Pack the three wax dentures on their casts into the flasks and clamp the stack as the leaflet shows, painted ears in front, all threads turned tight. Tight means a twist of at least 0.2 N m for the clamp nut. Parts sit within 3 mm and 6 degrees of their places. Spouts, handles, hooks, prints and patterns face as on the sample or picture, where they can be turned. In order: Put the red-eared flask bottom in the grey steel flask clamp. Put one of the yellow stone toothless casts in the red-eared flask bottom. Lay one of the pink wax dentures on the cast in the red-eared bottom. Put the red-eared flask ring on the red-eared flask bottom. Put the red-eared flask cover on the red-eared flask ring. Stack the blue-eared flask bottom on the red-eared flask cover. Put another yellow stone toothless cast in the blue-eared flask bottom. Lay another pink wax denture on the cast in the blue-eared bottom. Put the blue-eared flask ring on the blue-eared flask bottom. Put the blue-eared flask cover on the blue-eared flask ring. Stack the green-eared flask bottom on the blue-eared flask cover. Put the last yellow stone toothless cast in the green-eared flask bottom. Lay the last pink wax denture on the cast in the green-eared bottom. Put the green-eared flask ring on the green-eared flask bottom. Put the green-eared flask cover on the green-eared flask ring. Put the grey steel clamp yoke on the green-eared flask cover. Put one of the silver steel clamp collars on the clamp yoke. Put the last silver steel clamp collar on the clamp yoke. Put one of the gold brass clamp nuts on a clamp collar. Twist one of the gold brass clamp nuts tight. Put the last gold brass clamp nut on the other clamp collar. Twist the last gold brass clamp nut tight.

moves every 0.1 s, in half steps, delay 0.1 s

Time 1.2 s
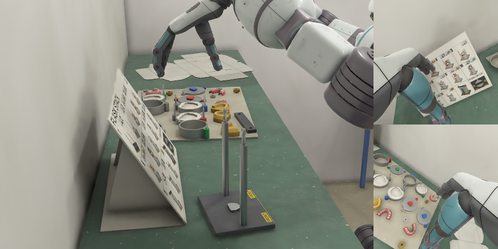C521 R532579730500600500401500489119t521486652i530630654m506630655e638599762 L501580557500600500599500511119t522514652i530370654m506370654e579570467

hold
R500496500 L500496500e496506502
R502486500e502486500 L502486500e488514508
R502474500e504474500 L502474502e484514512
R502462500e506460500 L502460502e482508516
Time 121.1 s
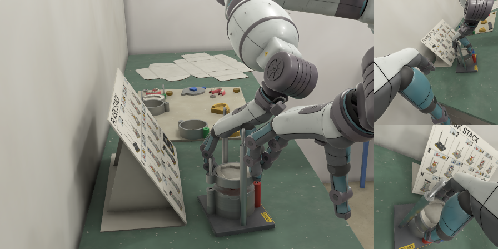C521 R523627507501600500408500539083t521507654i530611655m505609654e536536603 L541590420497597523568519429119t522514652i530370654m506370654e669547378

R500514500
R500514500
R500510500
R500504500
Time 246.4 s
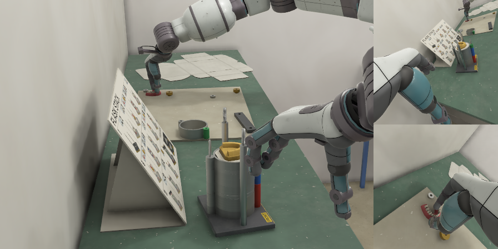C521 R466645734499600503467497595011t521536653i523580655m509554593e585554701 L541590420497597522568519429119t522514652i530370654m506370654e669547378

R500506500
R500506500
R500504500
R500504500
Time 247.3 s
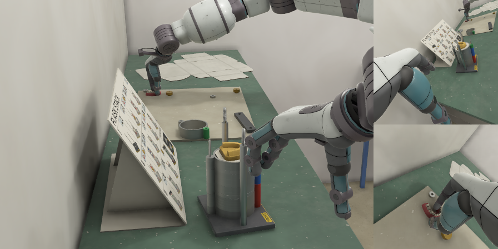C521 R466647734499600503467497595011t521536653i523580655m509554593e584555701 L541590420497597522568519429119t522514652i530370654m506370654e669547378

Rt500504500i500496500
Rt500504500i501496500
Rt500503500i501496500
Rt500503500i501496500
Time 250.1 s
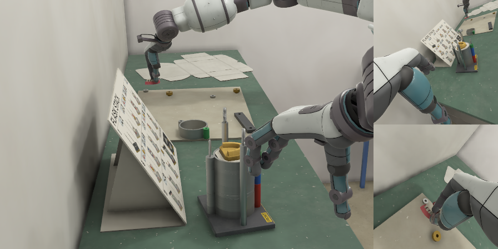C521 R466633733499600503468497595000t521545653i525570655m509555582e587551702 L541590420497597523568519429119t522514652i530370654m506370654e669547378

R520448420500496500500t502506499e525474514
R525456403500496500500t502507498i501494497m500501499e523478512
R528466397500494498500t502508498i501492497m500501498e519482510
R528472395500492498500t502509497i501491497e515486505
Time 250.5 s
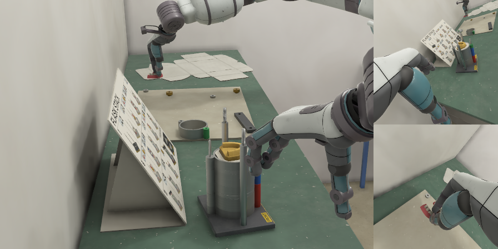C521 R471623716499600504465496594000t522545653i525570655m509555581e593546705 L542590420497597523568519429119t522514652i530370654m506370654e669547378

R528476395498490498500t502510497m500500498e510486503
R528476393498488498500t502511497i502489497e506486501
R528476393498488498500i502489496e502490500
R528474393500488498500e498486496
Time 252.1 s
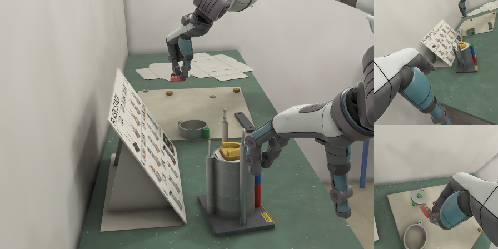C521 R495602626498600503435497576000t522545653i525569655m509556579e583532696 L541590420497597522568519429119t522514652i530370654m506370654e669547378

R526472395500486500500i501490497e457470454
R528476395500488500500t502510497i501491497e455470448
R528476395500488498500t502506498i501494498e455472446
R530474395498488498500t502505499i501496499e456472442
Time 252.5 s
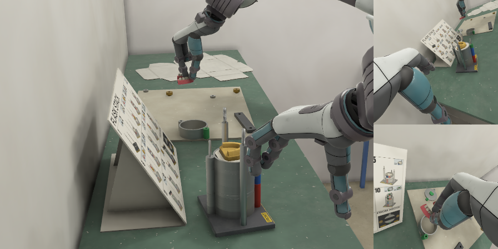C521 R500596604497600503428496569000t522546653i524570655m509556579e574526686 L541590420497597522568518429119t522514652i530370654m506370654e669547378

R528474395498488500500i501495499m500500501e458470442
R528474395500486500500m500500502e457468434
R528476397500486498500e457474428
R528476395500486498500e459476428
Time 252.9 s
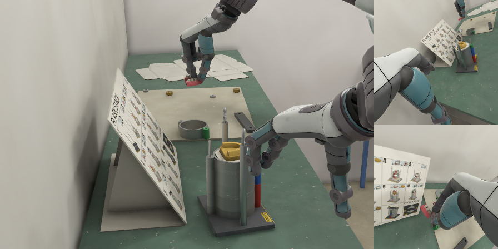C521 R506591581497600503422496562000t522545653i525570655m509555580e564519673 L541590420497597522568518429119t522514652i530370654m506370654e669547378

R528476395500488498500m500500501e461476425
R528474395498488500500e466470421
R530478395498488500500e468474419
R530478395500488500500e470474415
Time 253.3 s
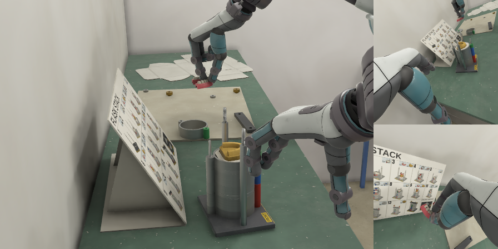C521 R512585559497600502416496555000t522545653i525570655m509556581e556513656 L541590420497597522568518429119t522514652i530370654m506370654e669547378

R528484395500488500500e469484411
R528484393498490500500e473484408
R530492395498492498500e477486406
R530492395500492500500t501507498i501493498m500500499e480484403
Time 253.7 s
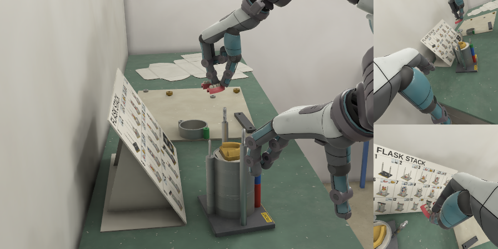C521 R519582536497600502412497548000t522545653i525570655m509556581e550509637 L541590420497597522568518429119t522514652i530370654m506370654e669547378

R530500395500494500500t501508497i501492497e480496397
R528510395t501509497i501491497m500500498e482502397
R525538407498498500500t502510497i501490497e483514405
R519564426498498500500t502512496i502489496
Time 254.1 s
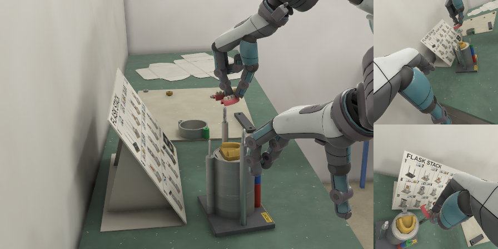C521 R525583514497600502411497545000t522545653i524569655m509556580e546507615 L542590420497597522568518429119t522514652i530370654m506370654e669547378

R512580457
R504584481i502489496
R500566498e488532483
R500542502t502508498i501492498m500500499
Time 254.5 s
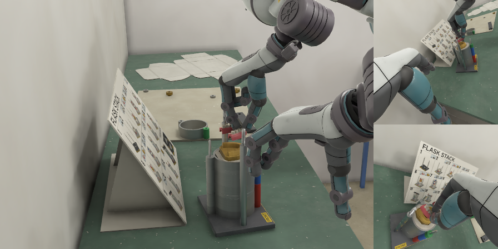C521 R527600505498600502410497544000t522546653i525569655m509556579e541516602 L541590420497597522568519429119t522514652i530370654m506370654e669547378

R502516502t502510497i501491497
R502506500t502506499i501494498
Ri501495498m500500501
Rm500500502
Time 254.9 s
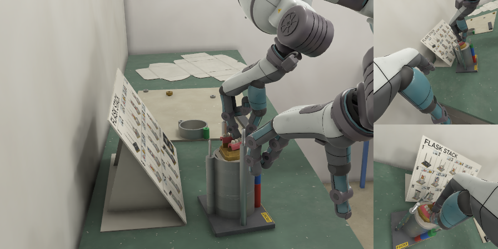C521 R527603505497600501410497544000t522545653i525569655m509556578e541518601 L542590420497597522568519429119t522514652i530370654m506370654e669547378

Rt501506498
R500500500502508502500m500500502
R502502498504516504500
R502506496505522506500
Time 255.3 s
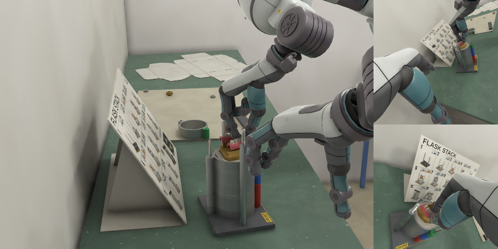C521 R527603506496600502412496548000t522546653i525570655m509555581e541518601 L541590420497597522568519429119t522514652i530370654m506370654e669547378

R502508496505522506500
R500510498502514504500
R500512500
R498514502
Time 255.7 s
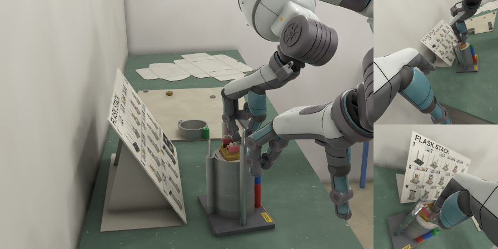C521 R527605505494600505419492558000t522546653i525570655m509556581e540519594 L541590420497597523568519429119t522514652i530370654m506370654e669547378

R500512502
hold
hold
hold
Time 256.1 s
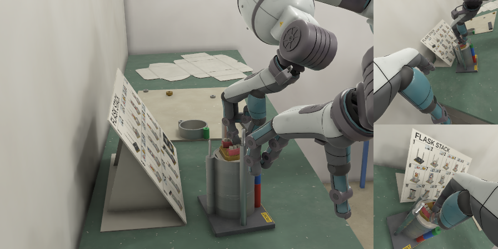C521 R527607505494600505419492558000t522546653i525570655m509556581e540521594 L541590420497597522568519429119t522514652i530370654m506370654e669547378

hold
R498500500t501504499i500496499
R498496500t500501500i500499500
R500488500t500499500i500501500
R500474500e506480503
R500446502t500499500i500501500e522440502
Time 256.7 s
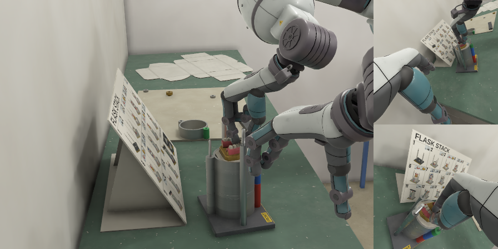C521 R527606505494600505419492558000t522545653i524571655m509556581e540520594 L541590420497597523568519429119t522514652i530370654m506370654e669547378

R499420506t500497500i500504500m500500503e535412509
R497410526t500493500i499507500m500499506e532424535
R491416553500502500500i499507500m500501505e522448564
R482444582500504500500m500501504e514472585
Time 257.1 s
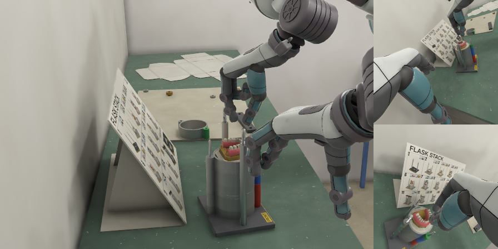C521 R527591507494600505419492558003t522541653i524575655m509555585e546506597 L542590420497597523568519429119t522514652i530370654m506370654e669547378

R478472601500508498500m500500503e512486597
R475496609500514498500m500500503e521476592
R476504607498518498500e530466583
R478514607498520500500m500500502e526482578
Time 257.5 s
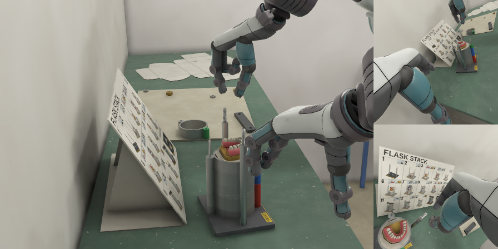C521 R522584527494600505422493562009t522538653i524579655m509555589e549500617 L541590420497597523568519429119t522514652i530370654m506370654e669547378

R478520607500522500500e516504583
R476528607500522498500e512518581
R476534605500522498500m500499502e512522579
R476540603498522498500e511530575
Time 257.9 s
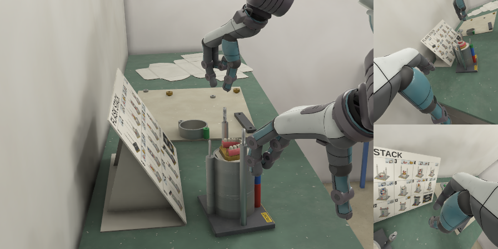C521 R518588549495600504433494574009t522538653i524579655m509555591e554500634 L542590420496597523568519429119t522514652i530370654m506370654e669547378

R480542600498522498500e513532573
R480544600500522498500e515532571
R480544598500522500500e517532567
R478546599500522500500e519532567
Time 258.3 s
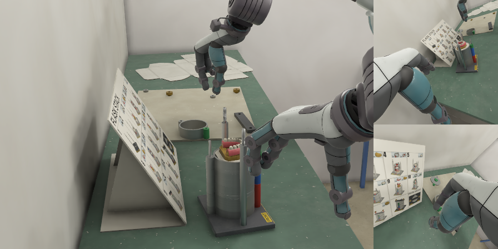C521 R513597571498600502445497584009t522538653i524579655m509554593e557506651 L541590420497597523568519429119t522514652i530370654m506370654e669547378

R478546601498522498500e523534568
R478546601498522498500e524534564
R480546600500522500500e524540564
R480544598500522500500e525552566
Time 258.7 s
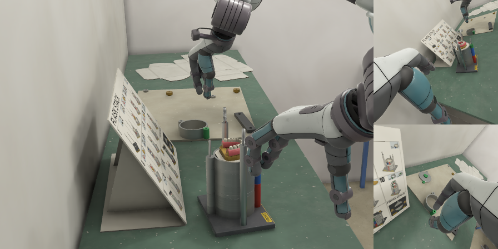C521 R509607593499600501460499591009t522538653i524579655m509554593e561514665 L541590420497597523568519429119t522514652i530370654m506370654e669547378

R478546599498522498500e526550562
R478550599500518498500e527540554
R479554594500516500500e527538548
R484560580500512500500e520536536
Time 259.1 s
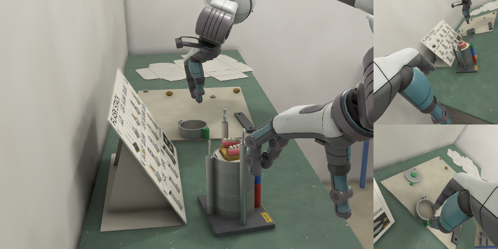C521 R504616614501600500474500597009t522538653i524579655m509554593e567524678 L541590420497597523568519429119t522514652i530370654m506370654e669547378

R488560563500506500500e512534525
R491550535e503526512
R497536512e498516504
R500518500
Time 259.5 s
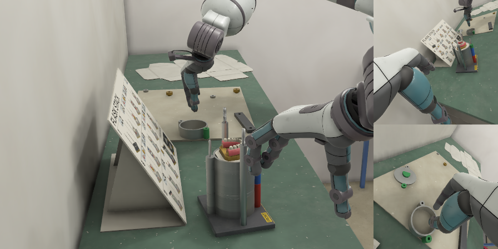C521 R501629628501600499479501598009t522538653i524579655m509554593e570531684 L541590420497597522568519429119t522514652i530370654m506370654e669547378

hold
R500500498500502500500
R500498500
hold
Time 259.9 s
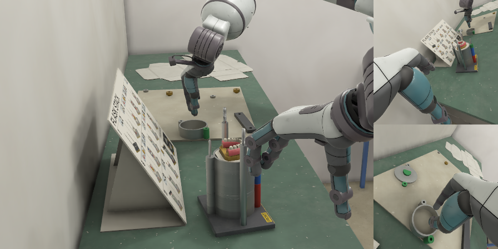C521 R501631628501600500480501598009t522538653i524579655m509554593e570532684 L541590420497597523568519429119t522514652i530370654m506370654e669547378

hold
Rt500494502i500507502m499500505
Rt499479503i501524503m498504525
Rt500464501i503536501m497530550
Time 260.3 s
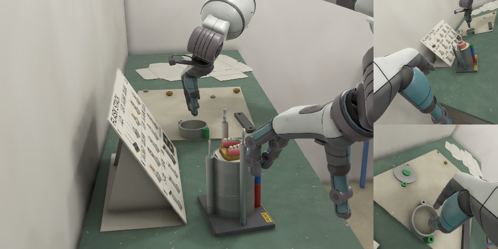C521 R501631628501600499480501598015t521533654i523584657m508554597e570532684 L541590420497597522568519429119t522514652i530370654m506370654e669547378

Rt500460498i502533498m498558551
Rt501470496i505526495m499567531
hold
Rt500494498m500521500
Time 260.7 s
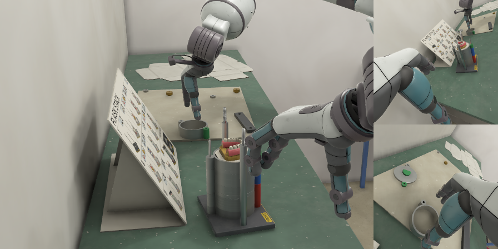C521 R501631628501600499480501598111t522490653i528624655m506618655e570532684 L541590420497597522568519429119t522514652i530370654m506370654e669547378

hold
hold
hold
R500508498t500507501i500501499m500498500
R500518498t500510502i500498500m500494500
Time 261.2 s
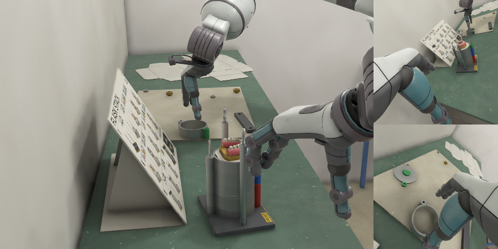C521 R501631628501600499480501598119t522487652i529625655m506630654e570532684 L541590420497597522568519429119t522514652i530370654m506370654e669547378

R500536500
R500550500m500495500e488536497
R500556498i501505498m500495500e490550501 Le498500500
R500550498i501505498m500495500e490542499
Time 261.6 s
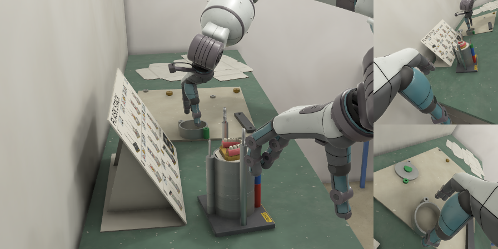C521 R501638627501600500480501598105t522496654i529618657m506624654e568536684 L542590420497597522568519429119t522514652i530370654m506370654e669547378

R500536500i501509498m500499500
R500520500t500504500i500506498m500499500
Rt500500499i500507498
Ri500502498
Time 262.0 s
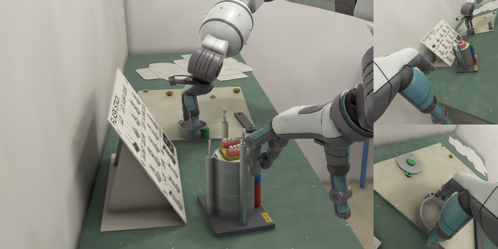C521 R501646627501600500480501598103t522498654i530622656m506620654e566542683 L541590420497597522568519429119t522514652i530370654m506370654e669548378

R500500500i500502498
Rt500499500
Rt500502500i500507498m500498500
Rt500505500i500509497m500495500
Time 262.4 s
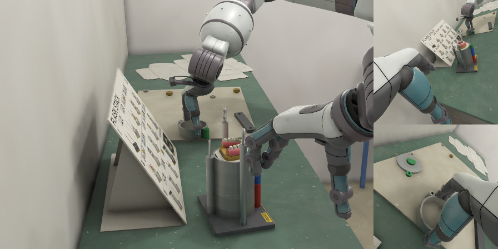C521 R501646627501600500480501598103t522497653i530619657m506620654e566542683 L541590420497597522568519429119t522514652i530370654m506370654e669548378

Rt500507500i500508498m500495500
Rt500507500m500495500
Rt500507500m500495500
Rt500507500m500495500
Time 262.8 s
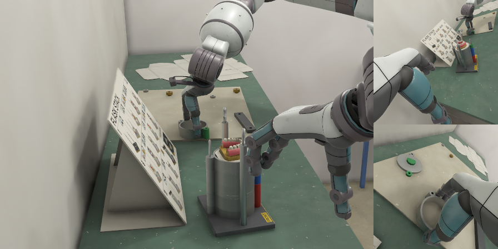C521 R501646627501600500480501598096t522503653i529625655m506614654e566542683 L541590420497597523568519429119t522514652i530370654m506370654e669548378

Rt500501500m500495500
Rt500513501i500494502m500496500
Rt501526499i500485503m500492499
Rt501537496i500479504m500488499
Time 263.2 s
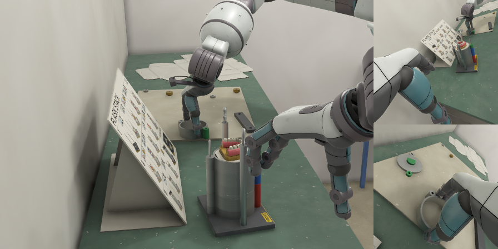C521 R501646627501600500480501598089t522508653i529622656m506612654e566542683 L541590420497597522568519429119t522514652i530370654m506370654e669548378

Rm500486499
R500494500m500485499
R500484500
R500468500
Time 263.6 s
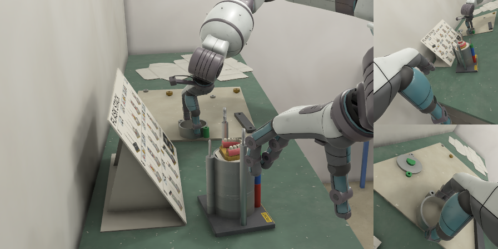C521 R501645627501600500480501598085t521510654i530617657m505612655e566542684 L541590420497597522568519429119t522514652i530370654m506370654e669548378

R500456500
R500458500
R500470500
R500486500
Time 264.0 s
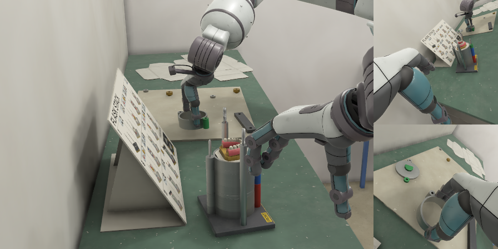C521 R501637627501600499480501598085t521510654i530617657m505612655e568539685 L542590420497597523568519429119t522514652i530370654m506370654e669548378

hold
hold
hold
R500486500e500488496
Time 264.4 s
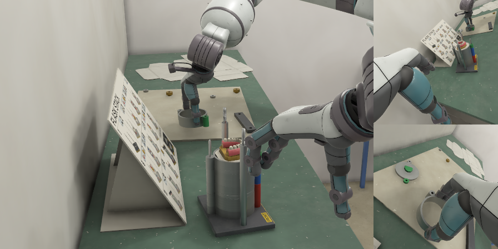C521 R501636627501600499480501598085t521510654i530617657m505612655e569539685 L541590420497597522568519429119t522514652i530370654m506370654e669548378

R500468498e504478498
R501442488500498502500
R507428473500496500500
R509414449500490500500e496458482
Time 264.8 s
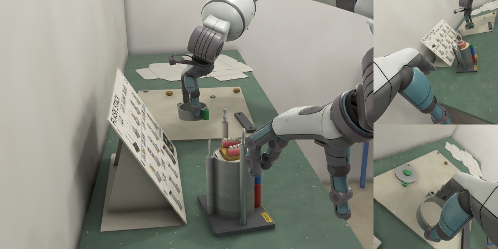C521 R501628626500600499479501598085t521510654i530617657m505612655e569535685 L541590420497597523568519429119t522514652i530370654m506370654e669547378

R513420430502484500500e487454471
R516428414500480500500e480460464
R517440406500476498500e476464458
R517446402500472498500e473462450
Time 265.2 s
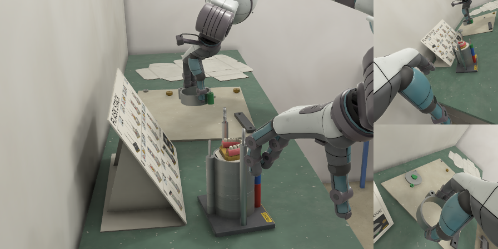C521 R504612610500600500468500595085t521510654i530617657m505612655e568527680 L541590420497597522568519429119t522514652i530370654m506370654e669547378

R518452402500472498500e473464448
R518452400500472500500e475464448
R518450400498472500500e477466446
R520452400498472500500e476470442
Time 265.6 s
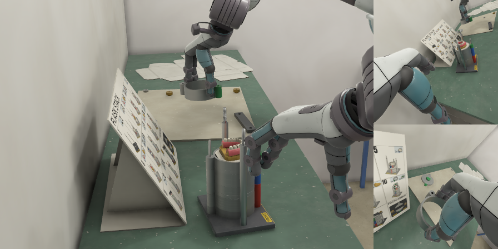C521 R508601589500600501449500586085t521510654i530617657m505612655e562519669 L541590420497597522568518429119t522514652i530370654m506370654e669547378

R518450400498472500500t502534495i498486501m501485498e478468442
R516450400500472500500e480464440
R518452400500472498500e482466437
R520456400498474498500e484468437
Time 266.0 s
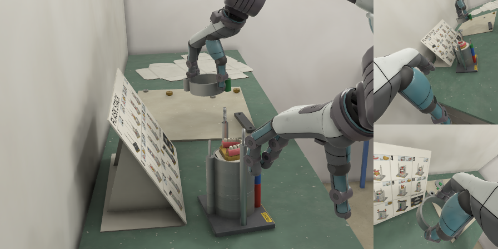C521 R512591568500600501432500574085t521509653i529617657m505611655e557511657 L541590420497597522568519429119t522514652i530370654m506370654e669547378

R518460398498474500500
R518462396498472500500
R520470394500472500500e481482430
R520476394500472500500e485480425
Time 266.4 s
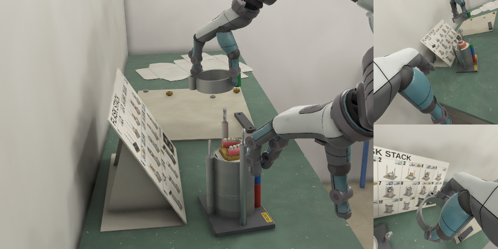C521 R516583546501600500419500559085t521509653i529617657m505611654e553506642 L541590420497597522568518429119t522514652i530370654m506370654e669547378

R519482392498474500500e484486421
R519490390498478500500e484492415
R519500392498482500500e483498411
R518520402498488500500e481510413
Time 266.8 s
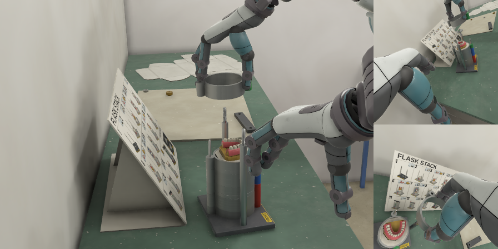C521 R520580522501600501410500543085t521509653i529617657m505611654e550502625 L541590420497597522568518429119t522514652i530370654m506370654e669547378

R516538416498494500500e482518417
R509562447e480530442
R504576476e481536468
R500564496
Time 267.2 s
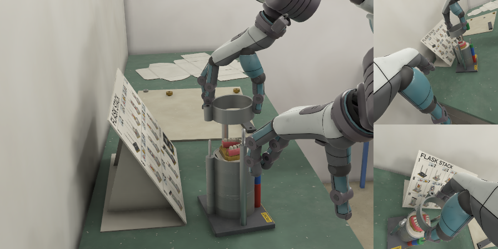C521 R523589507501600501408500540085t521509653i529617657m505611654e546506608 L541590420497597522568519429119t522514652i530370654m506370654e669547378

R500542504
R500516502
hold
hold
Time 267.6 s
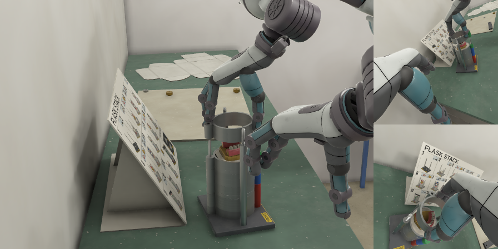C521 R523597507501600500408500540085t521509653i529617657m505611654e543511606 L541590420497597522568519429119t522514652i530370654m506370654e669547378

hold
R502504500496498502500
R504510500494498505500
R504514502494498505500
